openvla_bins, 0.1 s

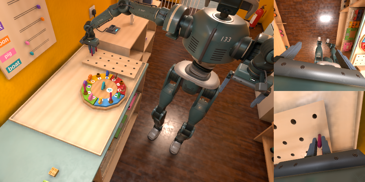R -344 -303 1352, -9 65 75, -94 -31 15, 15. L 381 19 666, -10 66 75, -83 -47 31, 110. Base. Camera 911, 10 -66 -75

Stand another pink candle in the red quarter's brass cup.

128 128 128 128 128 128 19 128 128 128 128 128 128 255 128 128 128
